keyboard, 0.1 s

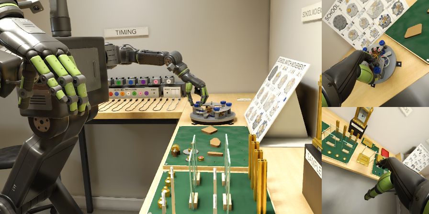R -179 89 472, 0 100 0, 93 0 -36, 96, tips 15 -12 123, 21 106 124, 4 106 125, -13 107 122, -28 104 102. L 144 278 1313, 0 100 0, -95 0 32, 21, tips 15 -28 125, 24 -65 126, 6 -65 125, -10 -42 56, -22 -42 51. Base. Camera 344, -1 21 98, 100 5 0

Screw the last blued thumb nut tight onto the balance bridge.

L> q9
